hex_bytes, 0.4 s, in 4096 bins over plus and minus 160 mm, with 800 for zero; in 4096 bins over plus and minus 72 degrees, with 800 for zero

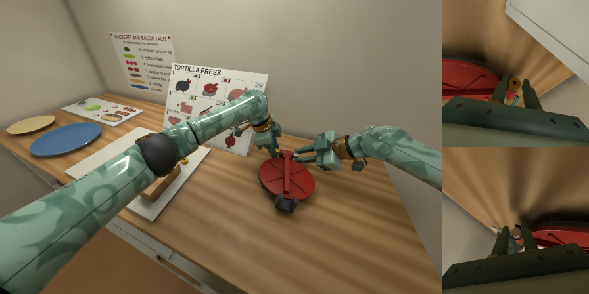R 276 367 395, -50 69 52, -29 42 -86, 25. L 197 362 420, 51 86 4, 32 -23 92, 31. Base. Head 11 40. Camera 406, 0 64 77, 100 0 0

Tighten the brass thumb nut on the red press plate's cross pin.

7FD8047FF8177FF7E8FF07FA80781580C8007FEFFF800800800800800
